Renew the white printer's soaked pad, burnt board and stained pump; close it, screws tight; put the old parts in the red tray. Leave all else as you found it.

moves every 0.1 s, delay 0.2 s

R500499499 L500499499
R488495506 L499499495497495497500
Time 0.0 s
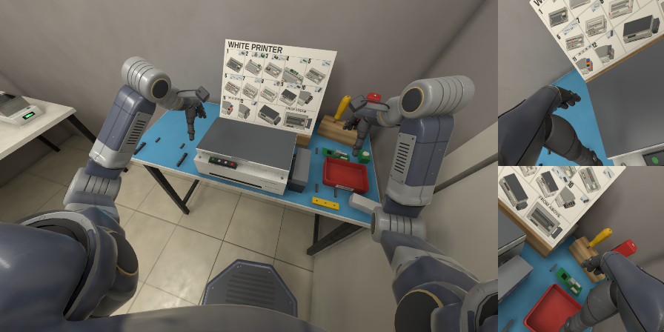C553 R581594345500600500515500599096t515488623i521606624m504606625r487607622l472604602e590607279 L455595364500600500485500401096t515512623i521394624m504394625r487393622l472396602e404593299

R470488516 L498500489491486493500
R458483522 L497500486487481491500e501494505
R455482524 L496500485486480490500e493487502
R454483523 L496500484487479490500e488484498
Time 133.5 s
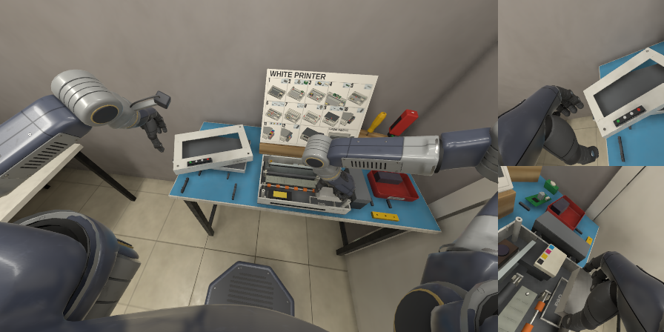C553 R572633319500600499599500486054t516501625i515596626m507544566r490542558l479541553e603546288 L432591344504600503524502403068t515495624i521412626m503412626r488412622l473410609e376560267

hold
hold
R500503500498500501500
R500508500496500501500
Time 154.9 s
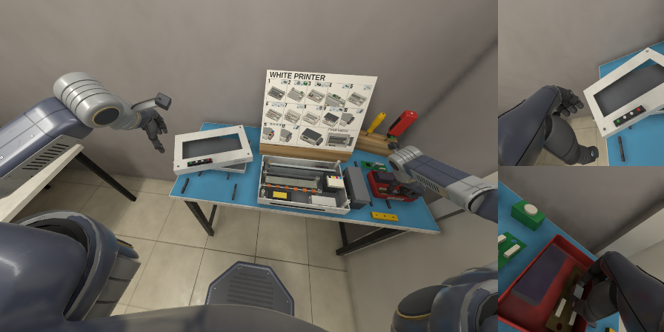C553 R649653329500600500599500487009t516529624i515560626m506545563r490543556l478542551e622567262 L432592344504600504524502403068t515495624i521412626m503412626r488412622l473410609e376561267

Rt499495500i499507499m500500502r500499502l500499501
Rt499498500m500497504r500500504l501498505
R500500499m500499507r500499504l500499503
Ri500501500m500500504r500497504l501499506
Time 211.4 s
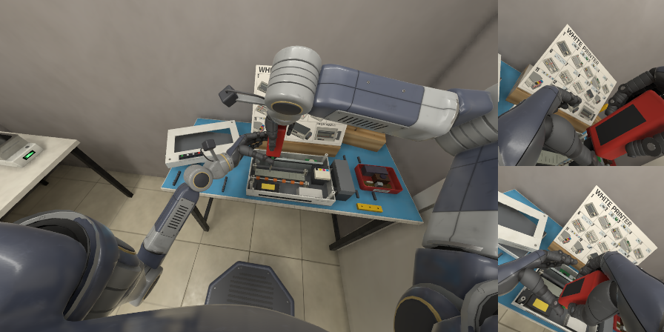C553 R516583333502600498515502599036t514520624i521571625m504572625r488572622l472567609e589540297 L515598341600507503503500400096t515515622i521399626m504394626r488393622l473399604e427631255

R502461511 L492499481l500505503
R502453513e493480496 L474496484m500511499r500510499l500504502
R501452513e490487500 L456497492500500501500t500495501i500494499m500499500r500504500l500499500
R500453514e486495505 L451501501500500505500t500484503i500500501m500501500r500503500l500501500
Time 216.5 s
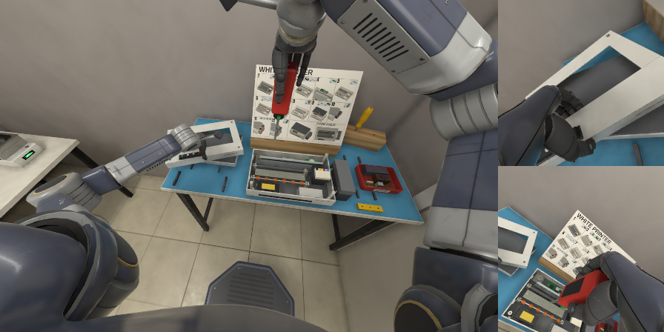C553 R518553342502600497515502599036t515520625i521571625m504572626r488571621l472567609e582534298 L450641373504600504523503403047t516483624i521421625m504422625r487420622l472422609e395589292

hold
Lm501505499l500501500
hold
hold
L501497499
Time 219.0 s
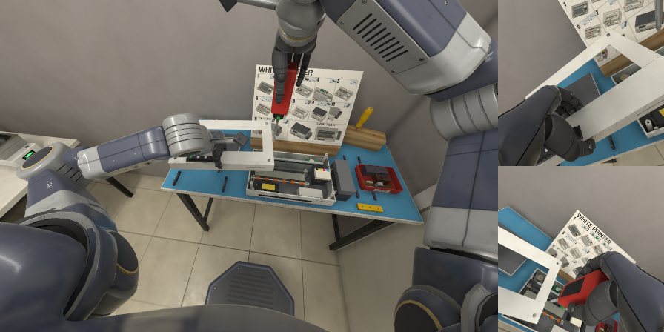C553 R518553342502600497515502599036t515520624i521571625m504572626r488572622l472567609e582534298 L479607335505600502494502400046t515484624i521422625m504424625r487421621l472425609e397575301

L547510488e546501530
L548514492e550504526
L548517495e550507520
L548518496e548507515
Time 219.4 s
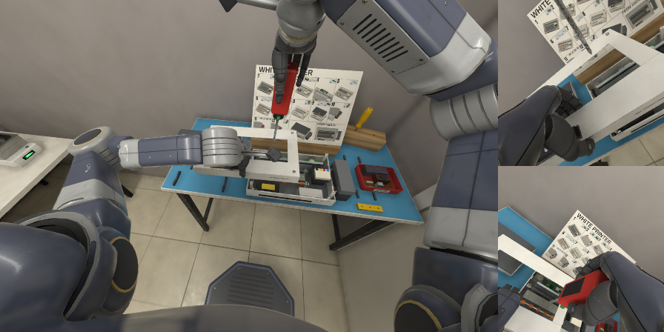C553 R518553342502600497515502599036t515520624i521571625m504572626r488572622l472567609e582534298 L499610329504600500485501401045t514483624i521422625m504425625r487421622l472426609e414574314

R500498498 L547519496e548508510
L546519496e547508506
L546518497502501499500t502480496i499510499r501504500l501500500e544506503
L545514499e543505500
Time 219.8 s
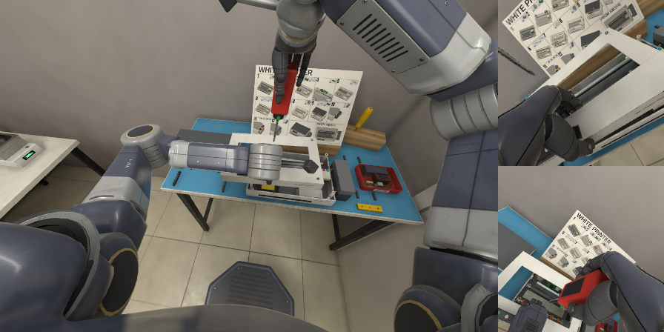C553 R518553342502600497515502599036t515520624i521571625m504572626r488572622l472567609e581534298 L520620328504600500486501401044t514483624i521422625m504425625r487421622l472426609e436578321

L541509500e538501499
Rt501528492m500490496r500496499 L524504500
L507499500
hold
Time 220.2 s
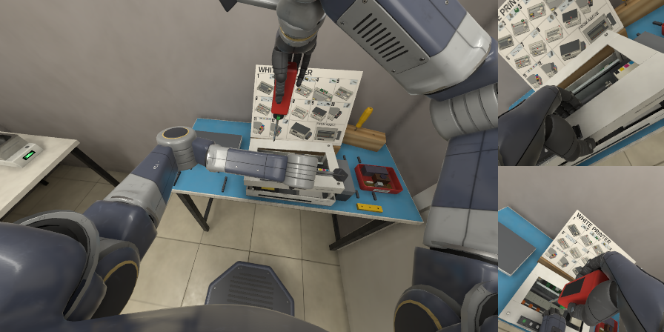C553 R518553342502600497515503599036t515520625i521571625m504572626r488572622l472567609e581534298 L539626328504600500485501401045t516483624i521422625m504425625r488421622l473426609e455580321

hold
L499498499
hold
L500499499
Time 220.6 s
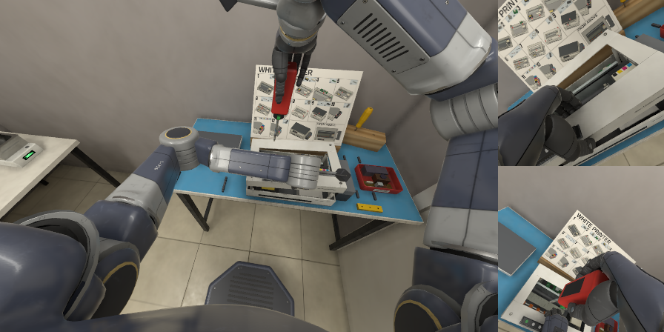C553 R518553342502600497515502599036t515520625i521571625m504571625r487571622l472567609e581534298 L539626328505600501485501401045t516483624i521422625m504425625r488421622l473426609e457580321

L499500499
hold
hold
hold
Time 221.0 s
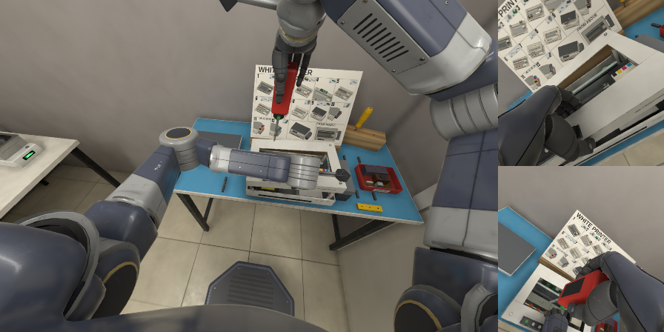C553 R518553342502600497515502599036t515520625i521571625m504571625r487571622l472567609e581534298 L539626328505600501485502401045t516483624i521422625m504425625r488421622l473426609e457580321

L500500498502501501500
L500502498503501502500
L500503498503502502500
L500504498503502502500m499505498r500505499l499500500
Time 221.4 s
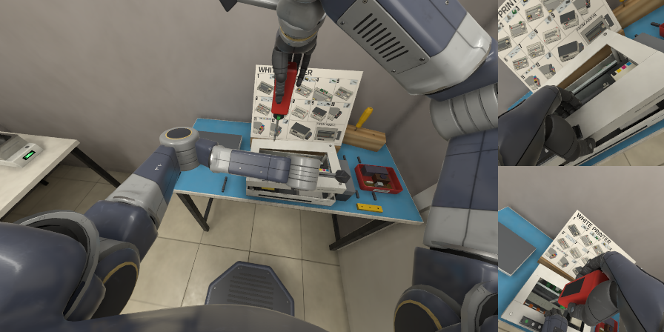C553 R518553342502600497515502599036t515520625i521571625m504571625r487571622l472567609e581534298 L539627328504600502484502401045t516483624i521422625m504425625r488421622l473426609e457580321

L499507498
L499512499
L499514499
L499512499
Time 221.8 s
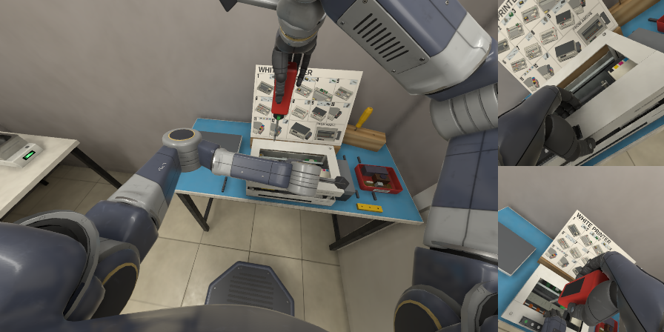C553 R518553342502600497515502599036t515520625i521571625m504571625r487571622l472567609e581534298 L539631328501600504482504402044t516483624i520422625m503425625r488422622l472426609e458581321

L499507499
hold
L500498499
hold
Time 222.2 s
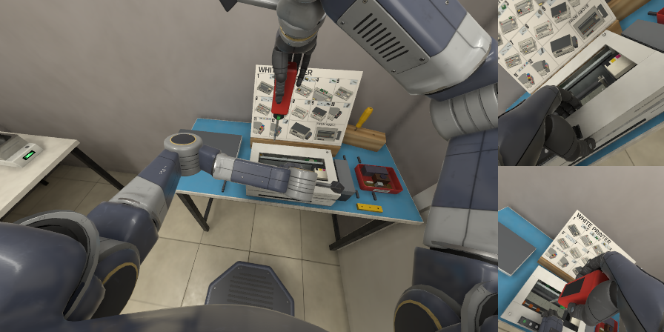C553 R518553342502600497515502599036t515520625i521571625m504571625r487571622l472567609e581534298 L539636328501600504482504402044t516483624i520422625m503425625r487422622l472426609e458584320

hold
hold
L499498499501501500500t499480496i501511499r501504499
L499498499501502500500
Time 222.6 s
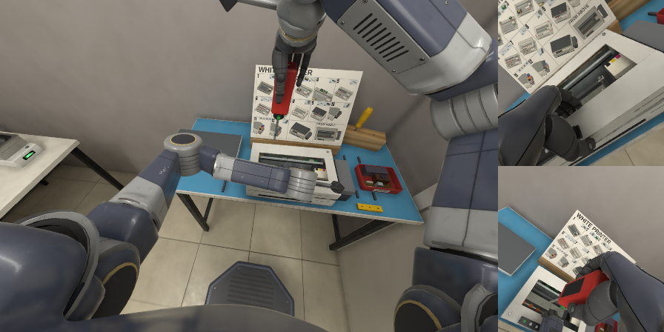C553 R518553342502600497515502599036t515520625i521571625m504571625r487571622l472567609e581534298 L539636328501600504482504402044t516483624i520422625m503425625r487422622l472426609e458584320

hold
hold
hold
L500498499501499500500
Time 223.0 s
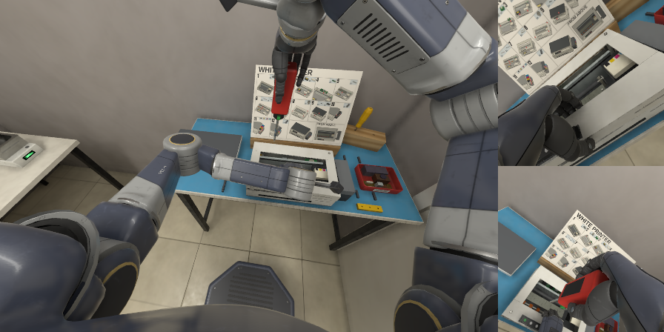C553 R518553342502600497515502599036t515520625i521571625m504571625r487571622l472567609e581534298 L539636328501600504480504402044t515483624i521422625m503425625r488421622l472426609e457584320

L500499499501498500500
hold
L500498499
hold
hold
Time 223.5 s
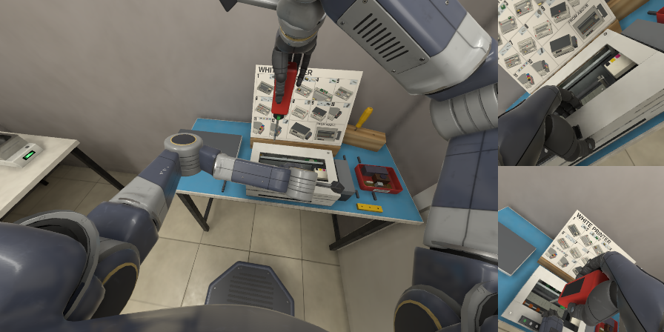C553 R518553342502600497515502599036t515520625i521571625m504571625r487571622l472567609e581534298 L539636328501600504482504402044t515483624i521422625m503425625r488421622l472426609e458584320

L499499499
L499500499
L500502499e499498501
L500503499
L500503499
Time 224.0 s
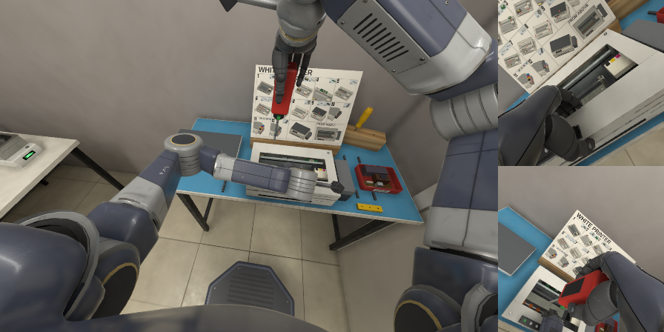C553 R518553342502600497515502599036t515520625i521571625m504571625r487571622l472567609e581534298 L539636328501600504482504402044t515483624i521422625m503425625r488421622l472426609e458584320

L499503499
hold
hold
L500500498500500500500t501485497i499508499m501503499r500503500
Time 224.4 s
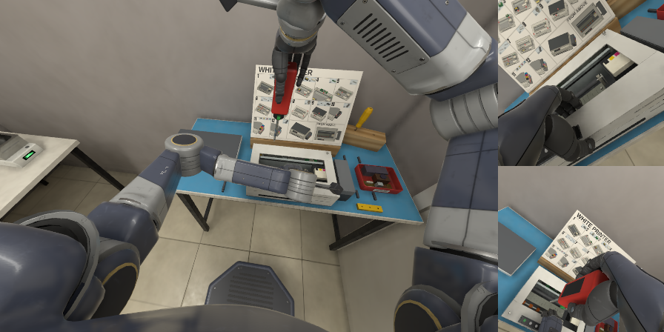C553 R518553342502600497515502599036t515520625i521571625m504571625r487571622l472567609e581534298 L539638328501600504482504402044t515483624i521422626m503425625r488421621l472426609e458584320

Lt500495500i500503500m500501500r500501500
Lt500501500i500499500m500499500r500499500l500499500
Lt500502500i500498500m500498500r500498500l500498500
Lt500503500i500497500m500497500r500497500l500496500
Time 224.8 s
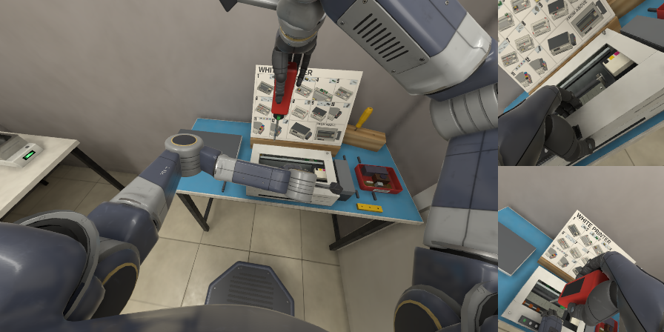C553 R518553342502600497515502599036t515520625i521571625m504571625r487571622l472567609e581534298 L539638328501600503482503402046t515484624i521421626m504424625r488421622l472426609e458584320

Lt500504500i500496500m500496500r500496500l500495500
Ri499483495r501495499 Lt500508500i500492500m500490500r500492500l499487500
Li500494500m500492500r500494500l500488500
Li500498500r500498500l501493500
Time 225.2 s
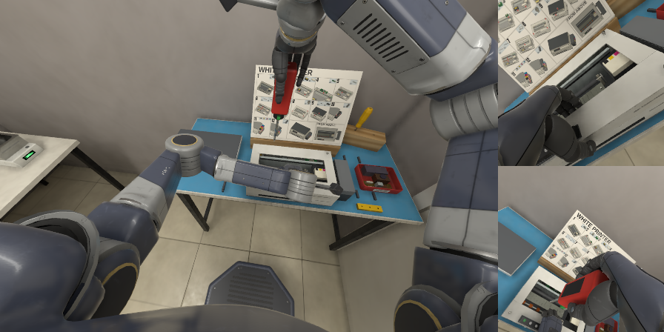C553 R518553342502600497515502599036t515520625i521571625m504571625r487571622l472567609e581534298 L539638328501600504482504402053t515487624i521417626m503420625r488417622l472421609e458584320

Ll501498500
Lr500501500
hold
hold
R519508506 L499482499
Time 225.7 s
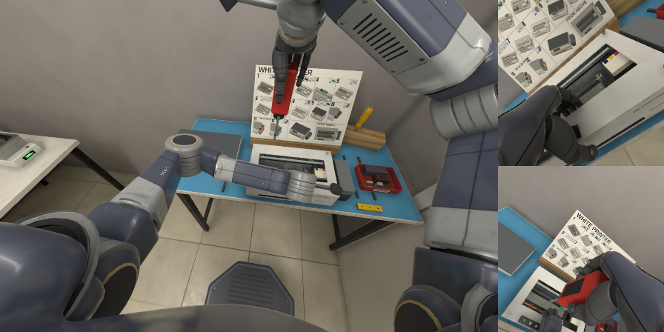C553 R518553342502600497515502599036t515520625i521571625m504571625r488571622l472567609e581534298 L539638328501600504482504402065t515493624i521414626m503413625r488413622l473412609e458584320

R538517513500499500500 L497464500e498485505
R547521516 L488460502e488481507
R547520515 L475465503499500500500e476484506
R544520515501499500500 L461473504e463490503
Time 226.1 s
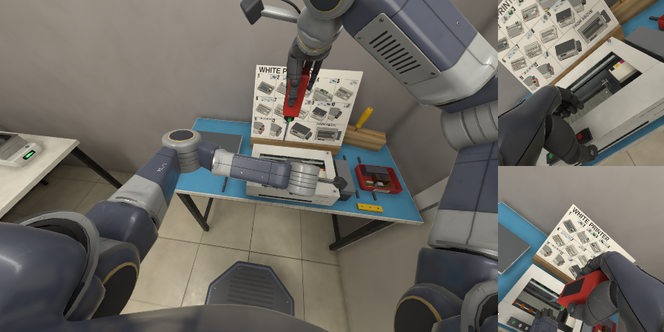C553 R528558346502600497514503599036t515520625i521571625m504571625r488571622l472567609e588538296 L538628328501600504482504402065t515493624i521414626m503413625r488413622l473412609e458581321

R542519515 L451480505e454494499
R543519515 L448484505500499500500e449493496
R544520516500500501500 L449485506
R545520515500499501500 L450485506499500501500
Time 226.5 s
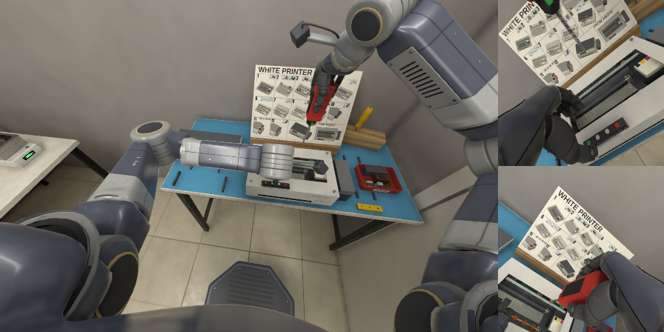C553 R548568354501600498513502599036t515520625i521571625m504571625r488571622l472567609e602547289 L520617330502600503482503402065t515493624i521414626m503413625r488413622l473412609e442576322

R545520515e516518484 L450485506499500501500e449494482
R544519515e513515485 L450484506e449494477
R542520515501500500500e510516487 L450484505499499501500e450497473
R536526513e508519489 L449484506e453496468
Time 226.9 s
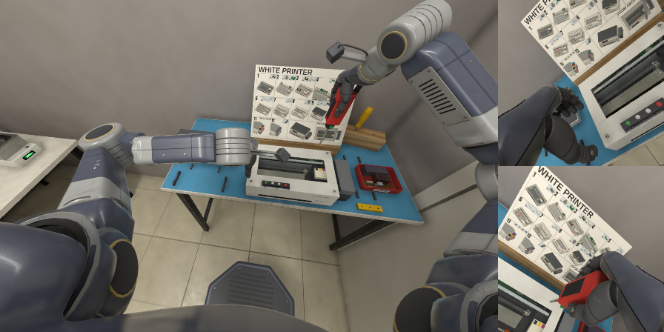C553 R569577361500600497512503599036t515520625i521571625m504571625r488571622l472567609e611557281 L498611334501600502483503402065t515493624i521414626m503413625r488413622l473412609e419574317

R528531509e506520491 L450484506e456497464
R515525504e503516494 L450484506e459498460
R504514500e501509498 L450485506e465500458
R498504499 L449485505499499500500e471501458
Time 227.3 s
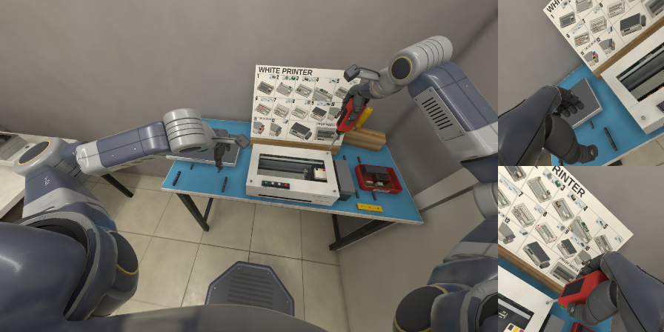C553 R583590366500600498512502599036t515520625i521571625m504571625r488571622l472567609e615565276 L476604337500600502484502401065t515493624i521414626m503413625r488413622l473412609e397572302

L449484505e475501458
R499498499500499500500 L450484506e480501460
L450485506e485502463
L450485506e489501467
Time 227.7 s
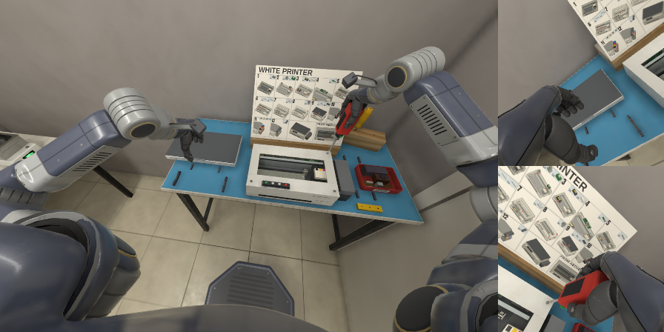C553 R584593367500600498512502599036t515520625i521571625m504571625r488571622l472567609e615567276 L454597340501600501485501401065t515493624i521414626m503413625r488413622l473412609e384573283

L454485505499500501500
L471491502
L490497500
hold
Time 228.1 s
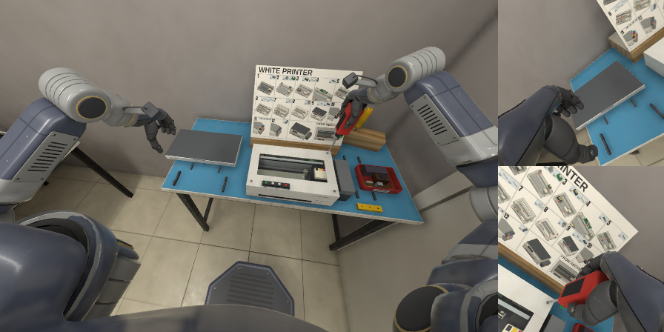C553 R584593367500600498511502599036t515520625i521571625m504571625r488571622l472567609e615567276 L434591343500600500485500401065t515493624i521414626m503413625r488413622l473412609e378573268

hold
hold
Rm500491498
R499497498
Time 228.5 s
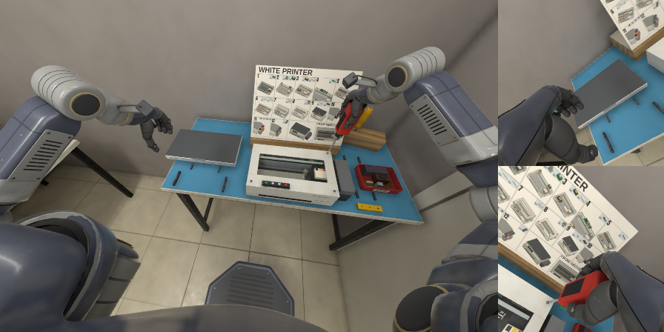C553 R584593367500600498511502599036t515520625i521571625m504571625r488571622l472567609e615567276 L433591343500600500485500401065t515493624i521414626m503413625r488413622l473412609e377573267

hold
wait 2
R500500498
R499502498
R499504498
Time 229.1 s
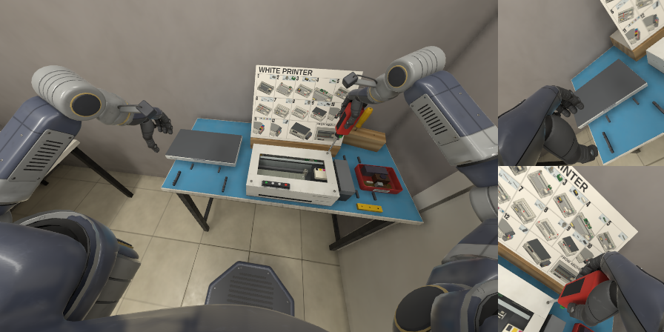C553 R583593367500600498511502599036t515520625i521571625m504571625r488571622l472567609e615567276 L433591343500600500485500401065t515493624i521414626m503413625r488413622l473412609e378573267

R500505499
R500506499
R500506499
R500508498
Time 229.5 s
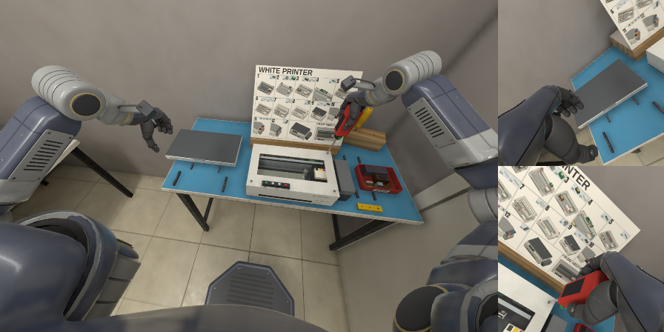C553 R583595367500600498511502599036t515520625i521571625m504571625r488571622l472567609e615568275 L433591343500600500485500401065t515493624i521414626m503413625r488413622l473412609e378573267

R501508499
R502509499
hold
hold
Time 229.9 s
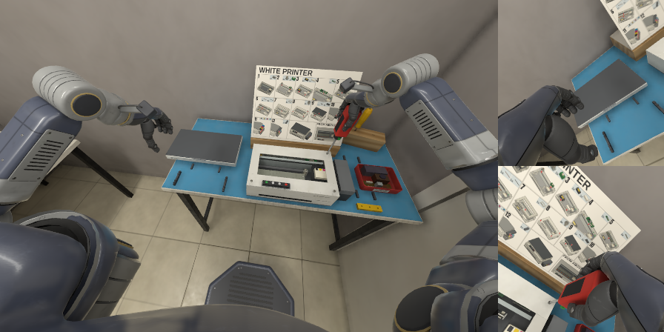C553 R583595367500600499511501599036t515519624i521570625m504571625r488570621l472567609e616569276 L433591343500600500485500401065t515493624i521414626m503413625r488413622l473412609e378573268

hold
hold
Rt500529492i500485496
R501509499
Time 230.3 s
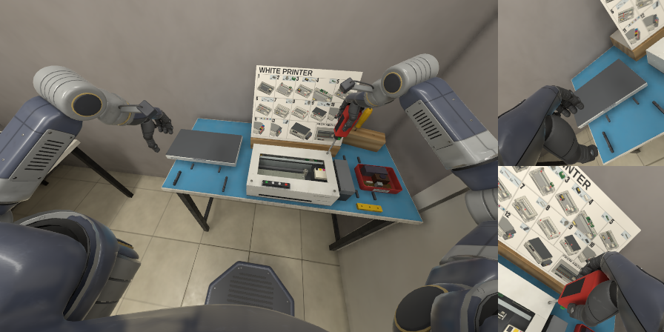C553 R583595367500600499511501599036t515519624i521570625m504571625r488570621l472567609e615569276 L433591343500600500485500401065t515493624i521414626m503413625r488413622l473412609e378573268

hold
hold
hold
hold
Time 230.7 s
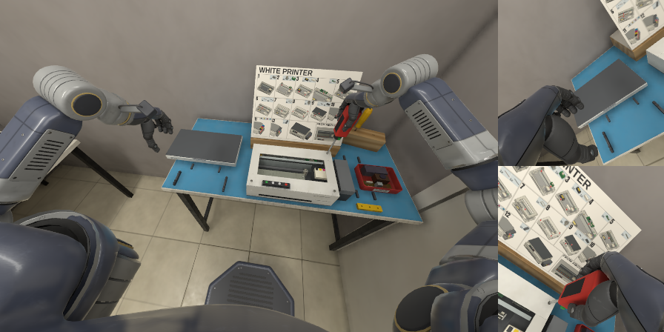C553 R583595367500600499511501599036t515519624i521570625m504571625r488571621l472567609e615569276 L433591343500600500485500401065t515493624i521414626m503413625r488413622l473412609e378573268

hold
hold
hold
Rt502538487i499480494m501489496r500495499
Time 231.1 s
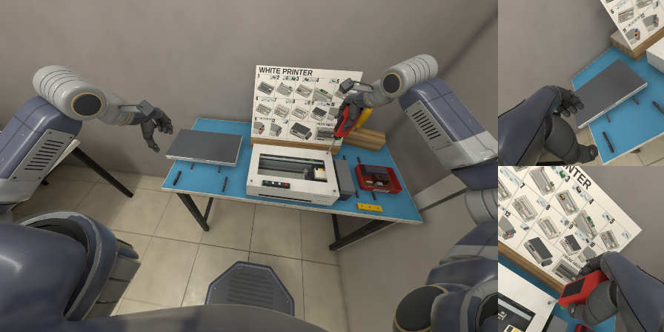C553 R583596367500600499511501599036t515519624i521570625m504571625r488571621l472567609e615569276 L433591343500600500485500401065t515493624i521414626m503413625r488413622l473412609e378573268

Rt505550478i499473491m501485495r500493498
R501508498t505550477i499473490m501485494
Rt505551476i499471490m500484494r501493498l500498500
Rm500483494
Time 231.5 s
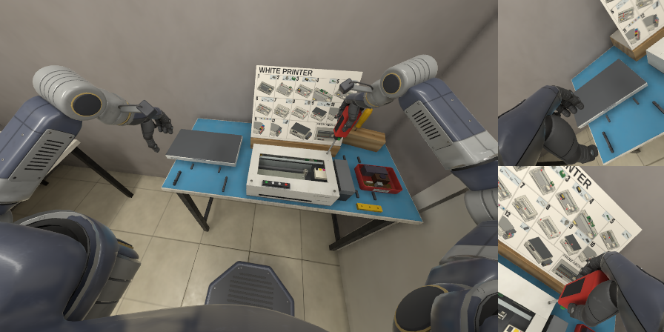C553 R583596367500600499511501599036t515520624i521570625m504571625r487570621l472567609e615570276 L433591343500600500485500401065t515493624i521414626m503413625r488413622l473412609e378573268

R502508499t505550477
Rt504548479i502471490m501484495
Rt502545481i502472491m502485495r501495499
R501509498t501543482i502473491
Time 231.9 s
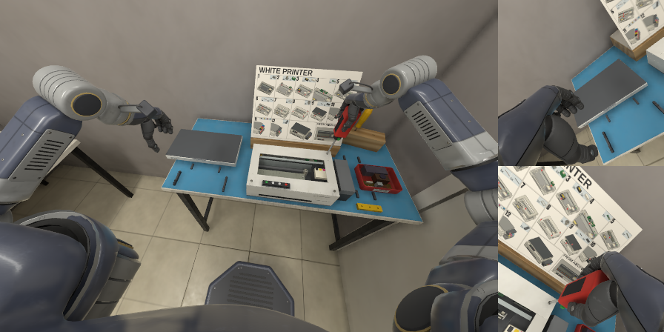C553 R583596367500600499511501599035t516521624i518571625m503571625r487570621l472565609e615570276 L433591343500600500485500401065t515493624i521414626m503413625r488413622l473412609e378573268

Rt500541484i501475492m501486495
Rt500539486i501476493m500487496r500496499
Rt500539486i500477493
R502508499
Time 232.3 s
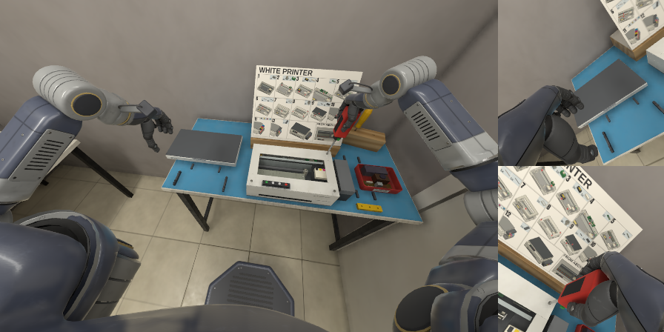C553 R583596367500600499511501599035t516520624i521571625m504571625r488570621l472565609e615570276 L433591343500600500485500401065t515493624i521414626m503413625r488413622l473412609e378573268

Rt505539487i499480494
Rt509539487i498483494m500488496r500494499
Rt513539488i498485495
R503509499t516538488i499486496r500494498
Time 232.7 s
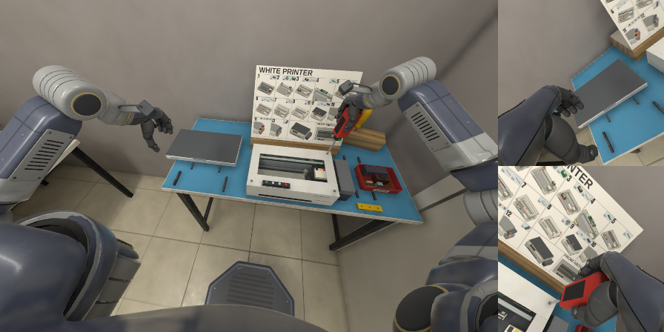C553 R583597367500600499510501599035t507518624i522567625m504571625r488573622l472565609e616570276 L433591343500600500485500401065t515493624i521414626m503413625r488413622l473412609e378573268

R504509499t520540488
Rt522540487
Rt523541487i498487496
R504509499t524541487r500494499
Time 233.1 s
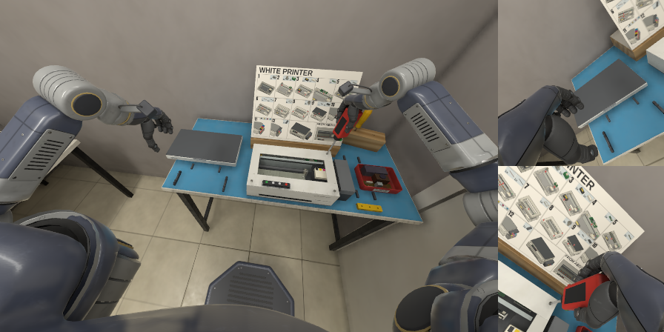C553 R583597367500600499509500600035t503518623i522565624m505571625r487574621l472565609e616571276 L433591343500600500485500401065t515493624i521414626m503413625r488413622l473412609e378573268

Rt525541486
hold
hold
Rt525542485m499487496
hold
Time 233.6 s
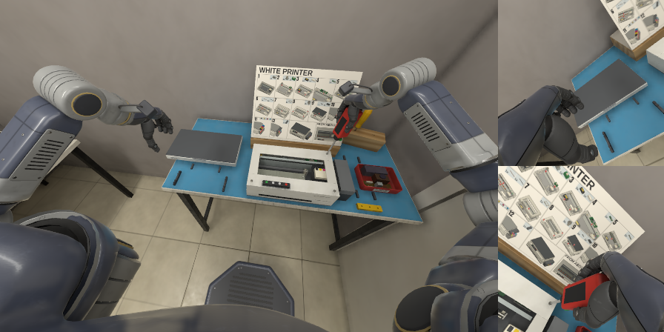C553 R583597367500600499508501600035t504518624i522566624m505571625r487574621l472565609e616571276 L433591343500600500485500401065t515493624i521414626m503413625r488413622l473412609e378573268

hold
R503506498499497500500t525539487i498487496m498488497
R503503498499491500500t522531492i498491498m498490498r500496499
R503503499499488500500t519525495i498493498m498491498
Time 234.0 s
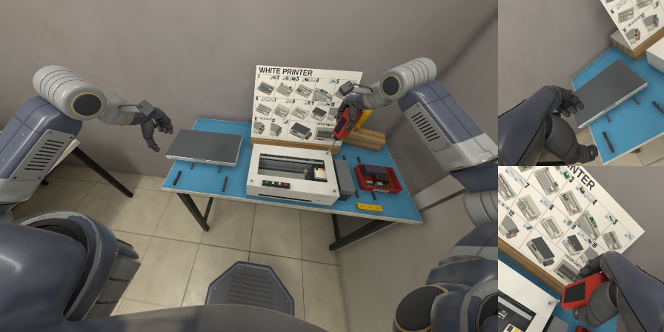C553 R583597367500600499508501600035t505518624i522566625m505571625r487574621l472565609e616571276 L433591343500600500485500401065t515493624i521414626m503413625r488413622l473412609e378573268

R502503499500488500500t515521496i499494498m499492498
R501502498500488501500t511518497i499495499m500494499r501498500
R501502498500489501500t508515498i500495499m500495499r501499500
R500502499500491500500t506513498r501500500
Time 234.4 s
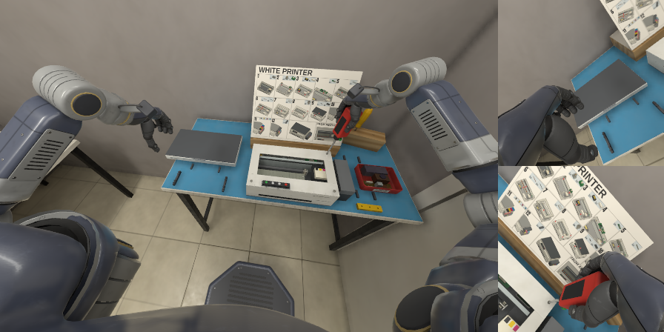C553 R583596367501600499488501599037t513518624i521569625m503571625r487571621l472565609e616572274 L433591343500600500485500401065t515493624i521414626m503413625r488413622l473412609e378573268

R500502499500493500500t504512499i500494499
R500502499499496500500t503511499m500496499r500500501
R500502498t501510499r500501501
Ri500494499
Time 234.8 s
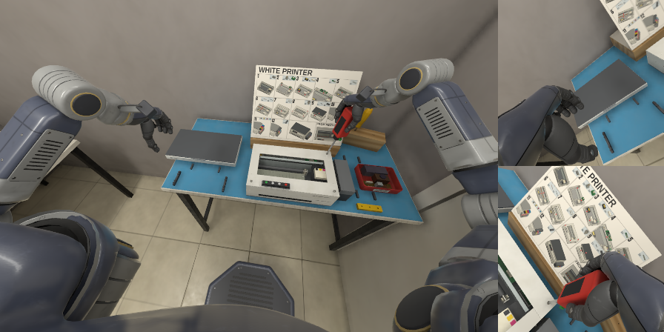C553 R583596367501600499473501596037t517518625i521571625m503571625r488571621l472565609e615573274 L433591343500600500485500401065t515493624i521414626m503413625r488413622l473412609e378573268

Rr500499500
Rt500512498
R500500499t500517497i499492499m500496499
R500498499t500519496i499491498m500495498r500498500
R500495499t500518496
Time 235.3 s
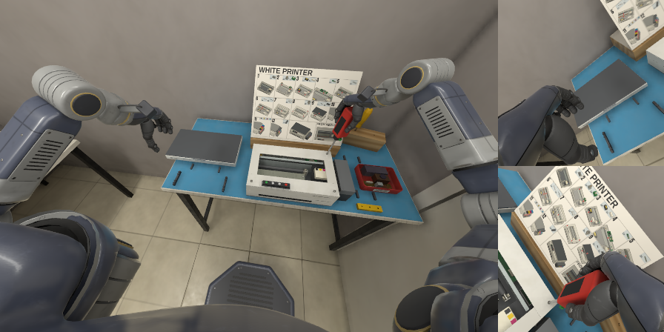C553 R583596367501600499472502596037t517518625i521571625m503571625r488571622l472565609e615573274 L433591343500600500485500401065t515493624i521414626m503413625r488413622l473412609e378573268

R500493498i500490498e501494500
R500492498t500517497r500498499e501494500
Re500497501
hold
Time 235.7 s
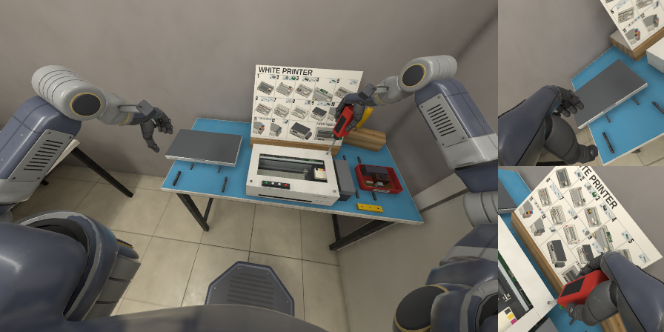C553 R583595366501600498472502596037t517519625i520571626m503571625r487571622l472565609e615572274 L433591343500600500485499401065t515493624i521414626m503413625r488413622l473412609e377573267

hold
Rt499517497m501494499
hold
R500499499
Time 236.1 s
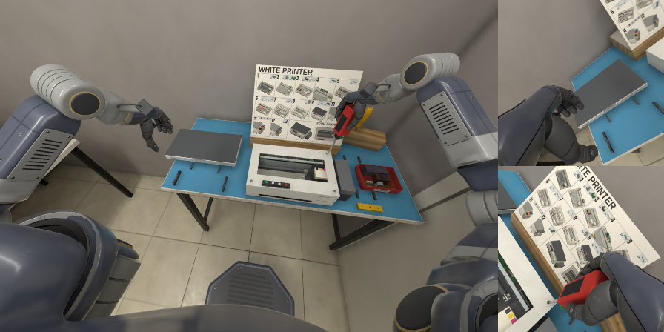C553 R583594366501600498472502596037t517519625i521571626m503571625r487570621l472565609e615571274 L433591343500600500485500401065t515493624i521414626m503413625r488413622l473412609e378573267

hold
R500499499
hold
Rt498517496r500499500
hold
R500497499t499525494i500487497m500492497r500498500
